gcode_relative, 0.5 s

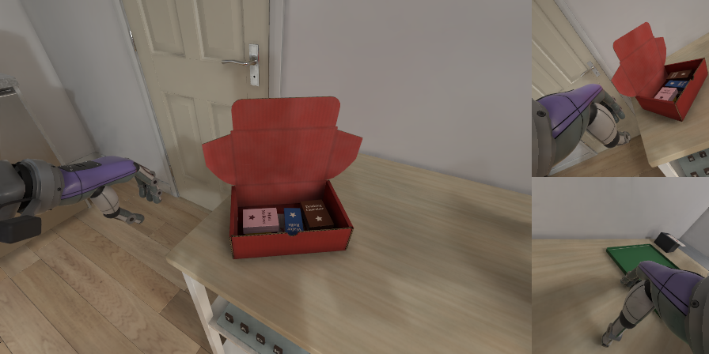R 574 -617 778, 15 2 -99, 20 -98 1, 96, tips 15 -11 123, 21 103 125, 4 105 126, -12 106 122. L 470 260 913, 28 -15 -95, -91 27 -31, 26, tips 15 -26 125, 21 -67 125, 4 -67 125, -12 -68 121. Base. Camera 205 12 1197, 80 11 -60, 13 -99 0

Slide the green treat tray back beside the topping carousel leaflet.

T1 G91 G1 X0.3 Y-5.7 Z1.0 A-0.1 B-0.4 C-1.0 S96.0
T1 M100 (thumb) 0.0 3.0 0.5
T1 M100 (index) -0.1 -1.5 0.1
T1 M100 (middle) 0.0 -1.1 0.0
T1 M100 (ring) 0.4 -2.6 0.3
T2 G91 G1 X0.0 Y0.0 Z0.0 A0.0 B0.0 C0.0 S27.3
T2 M100 (index) 0.0 -1.5 0.0
T2 M100 (middle) 0.0 -1.5 0.0
T2 M100 (ring) 0.0 -1.5 0.0
